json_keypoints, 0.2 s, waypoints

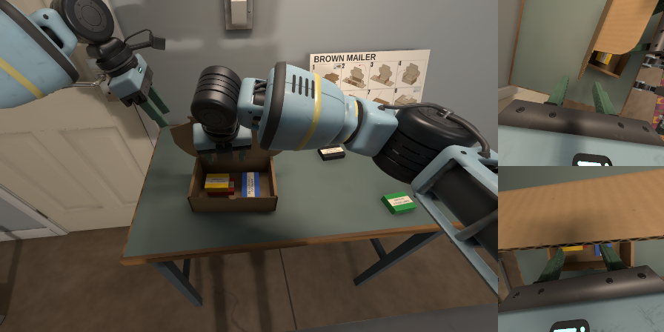R 552 9 149, 34 0 -94, 3 -100 1, 65. L 635 152 226, 7 -32 -94, -100 -8 -4, 45. Base. Head -6 47. Camera 188 -8 503, 68 -7 -73, -11 -99 0
{"right": {"points": [510.8, 8.7, 261.3, 550.2, 51.3, 148.1, 553.1, -33.5, 148.9]}, "left": {"points": [627.2, 190.5, 339.3, 602.8, 149.1, 224.7, 667.5, 154.2, 227.5]}, "base": [0.0, 0.0, 0.000], "head": [-0.108, 0.820]}

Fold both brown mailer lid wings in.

{"right": {"points": [502.0, -55.8, 285.8, 531.4, -7.3, 172.2, 552.3, -87.5, 173.6]}, "left": {"points": [626.6, 190.5, 340.5, 602.7, 148.9, 225.8, 667.3, 154.1, 228.8]}, "base": [-0.1, 0.1, 0.000]}
